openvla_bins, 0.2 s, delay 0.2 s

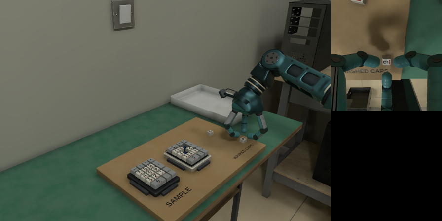R 245 81 893, 0 91 42, 96 -11 24, 27, tips 0 -22 137, 19 11 136, -19 11 136. Base. Camera 1350, 0 -91 -43

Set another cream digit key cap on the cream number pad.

128 130 129 128 128 128 41 128 128 128 128 128 128 129 127 128 128 128 128
